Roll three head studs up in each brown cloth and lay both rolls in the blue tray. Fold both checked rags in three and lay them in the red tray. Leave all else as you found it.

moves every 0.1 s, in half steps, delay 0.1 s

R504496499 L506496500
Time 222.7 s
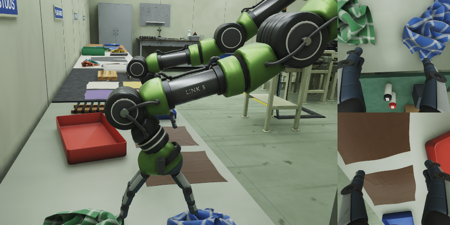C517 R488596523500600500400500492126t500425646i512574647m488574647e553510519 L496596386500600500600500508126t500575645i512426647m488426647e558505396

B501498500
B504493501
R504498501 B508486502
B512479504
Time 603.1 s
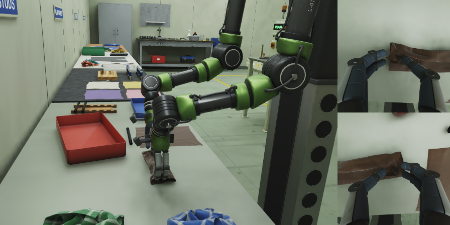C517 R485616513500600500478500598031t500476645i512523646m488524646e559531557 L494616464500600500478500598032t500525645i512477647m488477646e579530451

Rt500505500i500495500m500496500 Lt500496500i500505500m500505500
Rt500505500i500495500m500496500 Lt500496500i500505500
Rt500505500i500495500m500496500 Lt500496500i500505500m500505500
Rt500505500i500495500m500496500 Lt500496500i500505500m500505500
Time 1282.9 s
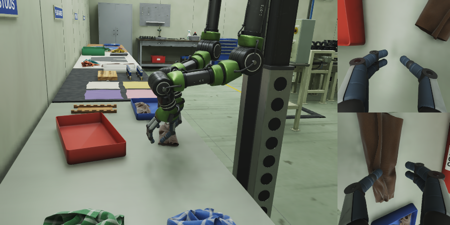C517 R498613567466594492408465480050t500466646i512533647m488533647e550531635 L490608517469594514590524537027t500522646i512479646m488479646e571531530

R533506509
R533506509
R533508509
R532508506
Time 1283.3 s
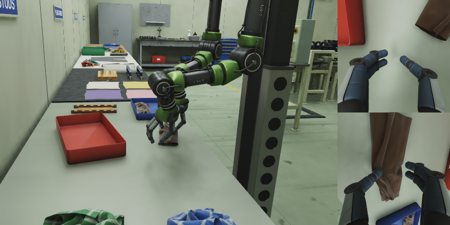C517 R502614568466594492408465480050t500466646i512533647m488533647e552531638 L490608517469594514590524537027t500522646i512479646m488479646e571531530

R530508506
R529510508
R527508507
R522508505
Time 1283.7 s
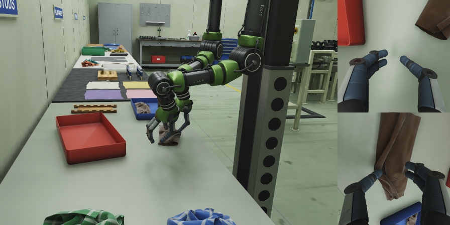C517 R507615569466594493408465480050t500466646i512533647m488533647e554531640 L490608517469594514590524537027t500522646i512479646m488479646e571531530

R513504504
R508502503
hold
hold
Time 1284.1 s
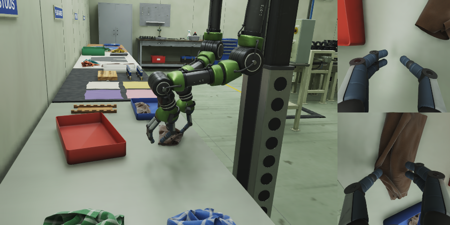C517 R509616570466594493408465480050t500466646i512533647m488533647e554531641 L490608517469594514590524537027t500522646i512479646m488479646e571531530

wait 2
R506500502
R509502503
R515504505
R519506506
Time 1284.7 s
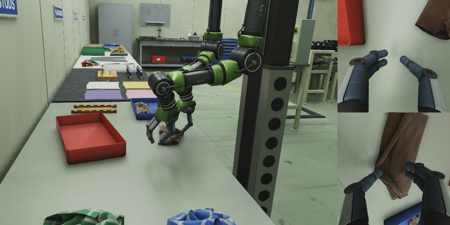C517 R510616570466594492408465480050t500466646i512533647m488533647e555531642 L490608517469594514590524537027t500522646i512479646m488479646e571531530

R523506506
R523506506
R525506506
R525504506
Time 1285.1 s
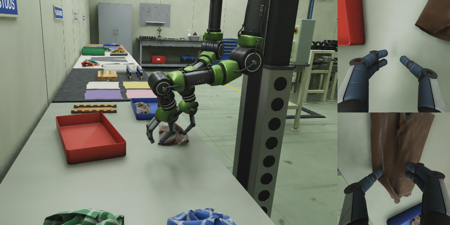C517 R513617571466594493408465480050t500466646i512533647m488533647e555531643 L490608517469594514590524537027t500522646i512479646m488479646e571531530

R525502506
R525502506
R525502506
R525502506
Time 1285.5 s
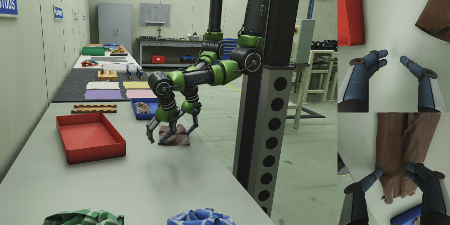C517 R517618572466594492408465480049t500466645i512533647m488533647e556531645 L490608517469594514590524537027t500522646i512479646m488479646e571531530

R525500506
R525500506
R523500506
R517500506
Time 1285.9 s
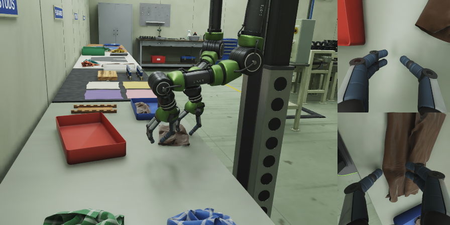C517 R521618572466594492408465480050t500466646i512533647m488533647e557531647 L490608517469594514590524537027t500522646i512479646m488479646e571531530

R511500504
hold
hold
hold
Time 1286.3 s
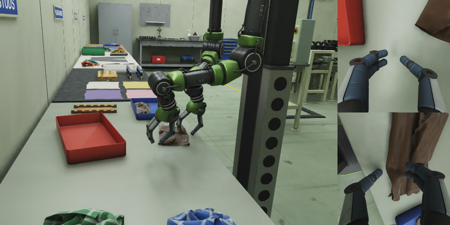C517 R522618573466594493408466480049t500466645i512533647m488533647e557531648 L490608517469594514590524537027t500522646i512479646m488479646e571531530

R502490501t500504500i500496500m500495500
R500480500t500505500i500495500
R496470499t500505500i500495500m500494500
R492466499t500505500i500495500m500494500
R481470494499502502500t500505500i500495500m500494500
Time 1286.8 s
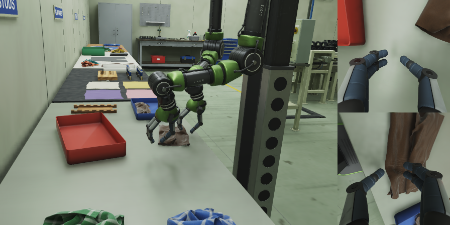C517 R522615573466594492408466480038t500472646i512528647m488527647e558531649 L490608517469594514590524537027t500522646i512479646m488479646e571531530

R471478486499504504500t500502500i500498500m500498500
R458486475501506504500t500509497i500493498m500493498
R446490465500506506500t500503499i500497499m500497499
R441492462500506506500t500508498i500494499m500493498
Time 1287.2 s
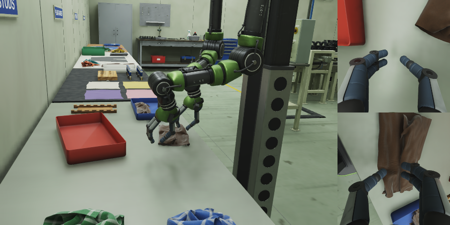C517 R517612570465593493408464482027t500478644i512523646m488521646e557531647 L490608517469594514590524537027t500522646i512479646m488479646e571531530

R440494463500506506500t500497502i500501501m500502501
R452496472498506506500
R466498480498506506500
R478502489t500498500
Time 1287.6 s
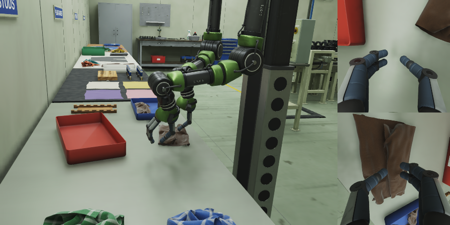C517 R508611564462592494409461486028t500477646i512522646m488522647e553531639 L490608517469594514590524537027t500522646i512479646m488479646e571531530

R487508496
R492514497
R494518498
R496524499
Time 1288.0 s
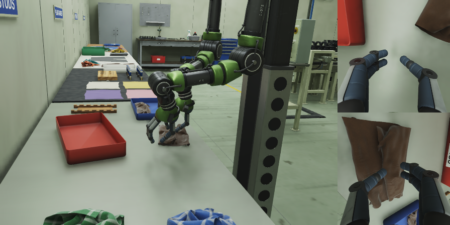C517 R506613564461592494409460487029t500476645i512522646m488522647e552531638 L490608517469594514590524537027t500522646i512479646m488479646e571531530

R498526499
R499526502
R501522503
hold
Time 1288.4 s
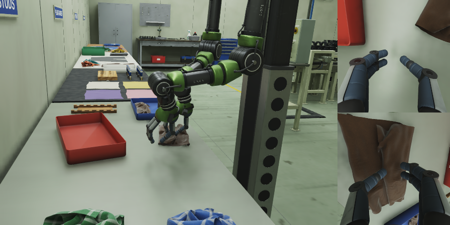C517 R505617563461592494409460487029t500476645i512522646m488522647e551531636 L490608517469594514590524537027t500522646i512479646m488479646e571531530

R502508501
hold
hold
hold
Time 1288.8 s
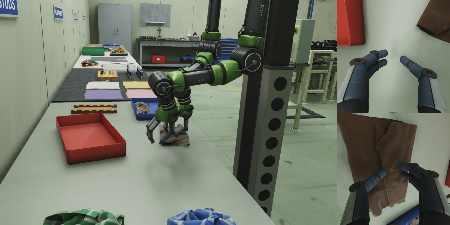C517 R505618563461592494409460487029t500476645i512522646m488522647e551531636 L490608517469594514590524537027t500522646i512479646m488479646e571531530

hold
hold
hold
R502502501
hold
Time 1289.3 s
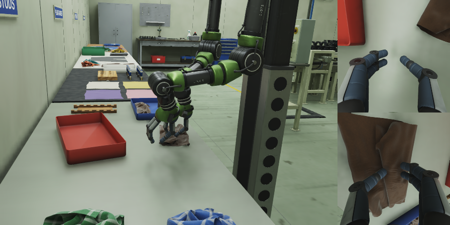C517 R505618563461592494409460487029t500476645i512522646m488522647e551531635 L490608517469594514590524537027t500522646i512479646m488479646e571531530

R502504501
hold
R504504501
R508504503
R509504503
